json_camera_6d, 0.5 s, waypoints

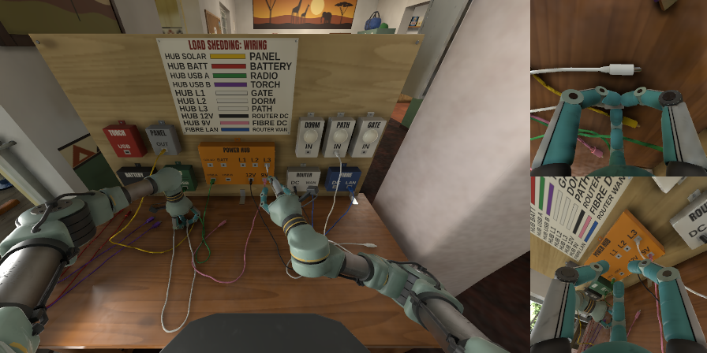R 22 29 554, -31 -56 77, 17 77 62, 32, tips 0 -24 147, 21 12 146, -21 12 147. L -334 200 751, 1 81 59, -75 -39 54, 8, tips 0 12 131, 8 0 131, -12 -11 131. Base. Head 0 36. Camera 608, 0 -81 -59
{"right": {"position": [0.022, 0.029, 0.554], "rotation": [0.937, -0.318, 0.143, 0.165, 0.765, 0.622], "gripper": 0.032, "thumb": [0.000, -0.024, 0.147], "index": [0.021, 0.012, 0.146], "middle": [-0.021, 0.012, 0.147]}, "left": {"position": [-0.334, 0.200, 0.751], "rotation": [-0.665, 0.444, -0.600, -0.747, -0.388, 0.540], "gripper": 0.008, "thumb": [0.000, 0.012, 0.131], "index": [0.008, 0.000, 0.131], "middle": [-0.012, -0.011, 0.131]}, "base": [0.000, 0.000, 0.000], "head": [0.001, 0.628]}

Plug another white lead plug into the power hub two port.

{"right": {"position": [0.022, 0.029, 0.554], "rotation": [0.937, -0.319, 0.142, 0.166, 0.765, 0.622], "gripper": 0.033, "thumb": [0.000, -0.025, 0.147], "index": [0.021, 0.012, 0.146], "middle": [-0.021, 0.012, 0.146]}, "left": {"position": [-0.364, 0.189, 0.681], "rotation": [-0.665, 0.437, -0.606, -0.747, -0.396, 0.534], "gripper": 0.000, "thumb": [0.000, 0.008, 0.129], "index": [0.002, -0.001, 0.128], "middle": [-0.007, -0.004, 0.128]}, "base": [0.000, 0.001, 0.000], "head": [0.014, 0.629]}
